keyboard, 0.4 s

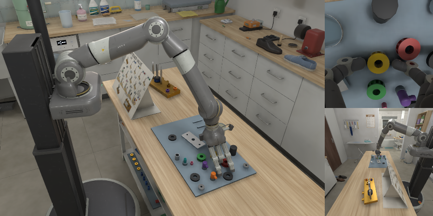R 254 919 932, 18 98 -2, 23 -6 -97, 51, tips 0 -38 160, 30 125 157, 0 37 163, -30 124 157. Base. Camera 936, 0 57 82, 100 0 0

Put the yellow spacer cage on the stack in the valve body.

> x9 thumb 0 5 -3 middle 0 -5 -3
